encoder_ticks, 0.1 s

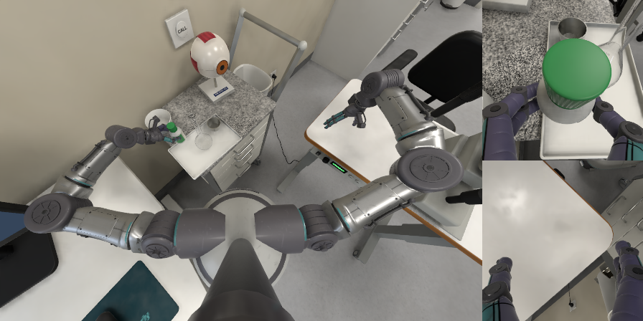R joints 150 53 29 80 -58 -89 -82, 339 -359 159, 0 0 -100, 0 100 0, 83, tips 0 -50 96, 8 49 97, -8 49 97. L joints 139 79 42 113 -60 -45 59, 358 233 108, 45 -56 -69, -78 -62 0, 38, tips 0 27 96, 8 -23 97, -8 -22 97. Torso joints 178. Camera 36 -2 631, 36 -2 -93, -4 -100 0
3752,2655,2379,2957,1385,1032,1119,83,0,-50,96,8,49,97,-8,49,97,3632,2948,2523,3329,1363,1531,2715,38,0,27,96,8,-23,97,-8,-22,97,178

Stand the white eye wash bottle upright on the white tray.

3752,2655,2379,2958,1385,1032,1119,83,0,-50,96,8,49,97,-8,49,97,3649,3042,2499,3438,1295,1508,2715,23,0,12,93,8,-11,95,-8,-10,95,178
